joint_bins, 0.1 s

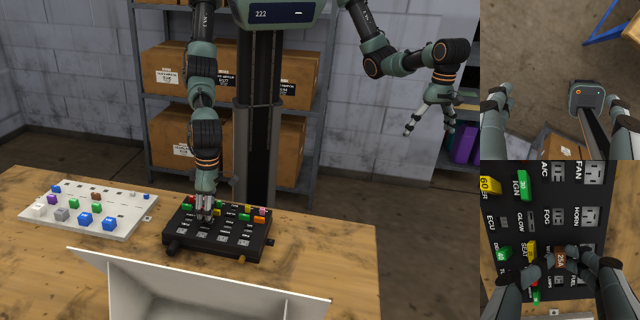R joints 29 11 56 8 -82 21, 576 -338 50, 6 -3 -100, 89 -44 7, 10, tips 0 -14 144, 12 14 146, -12 13 146. L joints 22 20 93 21 -115 91, 510 353 204, 0 0 -100, 0 -100 0, 126, tips 0 75 145, 12 -74 147, -12 -74 147. Torso joints 916. Base. Camera 1396 -466 678, -85 22 -48, 24 97 1

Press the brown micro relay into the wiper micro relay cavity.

128 128 126 128 130 128 0 128 128 128 128 128 128 128 128 127 128 128 128 128 128 128 255 128 128 128 128 128 128 128 128 128 128 128 128 128
